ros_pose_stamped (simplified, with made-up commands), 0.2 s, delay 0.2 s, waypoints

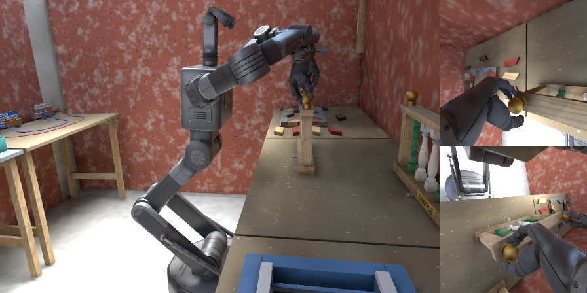R 409 -152 1089, 45 -15 -88, -46 80 -37, 46, tips 15 17 124, 24 77 125, 6 78 126, -10 40 66, -21 39 60. L 412 247 1087, -47 -4 -88, -65 -66 38, 46, tips 15 -16 125, 23 -77 126, 6 -77 125, -10 -40 66, -21 -39 59. Base. Camera 368 -1399 1267, -22 94 -27, 98 21 -6
right_pose: {position: {x: 0.4085, y: -0.1519, z: 1.0887}, orientation: {x: -0.278, y: 0.929, z: -0.142, w: 0.197}}
right_gripper: {position: 0.0457}
right_thumb: {thumb_x: 0.0154, thumb_y: 0.0168, thumb_z: 0.1242}
right_index: {index_x: 0.0238, index_y: 0.0773, index_z: 0.1251}
right_middle: {middle_x: 0.0065, middle_y: 0.0775, middle_z: 0.1255}
right_ring: {ring_x: -0.0099, ring_y: 0.0403, ring_z: 0.0659}
right_little: {little_x: -0.0214, little_y: 0.0387, little_z: 0.0599}
left_pose: {position: {x: 0.4124, y: 0.2469, z: 1.0868}, orientation: {x: 0.886, y: -0.396, z: -0.211, w: 0.118}}
left_gripper: {position: 0.0460}
left_thumb: {thumb_x: 0.0153, thumb_y: -0.0160, thumb_z: 0.1247}
left_index: {index_x: 0.0233, index_y: -0.0770, index_z: 0.1255}
left_middle: {middle_x: 0.0059, middle_y: -0.0770, middle_z: 0.1255}
left_ring: {ring_x: -0.0096, ring_y: -0.0404, ring_z: 0.0659}
left_little: {little_x: -0.0214, little_y: -0.0390, little_z: 0.0595}
base: {forward: 0.0000, left: 0.0000, turn_left: 0.000}

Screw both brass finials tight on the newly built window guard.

right_pose: {position: {x: 0.4097, y: -0.1535, z: 1.0880}, orientation: {x: -0.653, y: 0.718, z: -0.041, w: 0.239}}
right_gripper: {position: 0.0458}
right_thumb: {thumb_x: 0.0154, thumb_y: 0.0169, thumb_z: 0.1242}
right_index: {index_x: 0.0239, index_y: 0.0770, index_z: 0.1249}
right_middle: {middle_x: 0.0064, middle_y: 0.0781, middle_z: 0.1249}
right_ring: {ring_x: -0.0100, ring_y: 0.0402, ring_z: 0.0652}
right_little: {little_x: -0.0212, little_y: 0.0387, little_z: 0.0600}
left_pose: {position: {x: 0.4125, y: 0.2485, z: 1.0875}, orientation: {x: 0.969, y: -0.022, z: -0.151, w: 0.192}}
left_gripper: {position: 0.0465}
left_thumb: {thumb_x: 0.0145, thumb_y: -0.0159, thumb_z: 0.1247}
left_index: {index_x: 0.0233, index_y: -0.0771, index_z: 0.1255}
left_little: {little_x: -0.0212, little_y: -0.0390, little_z: 0.0596}
base: {forward: 0.0002, left: 0.0004, turn_left: 0.000}
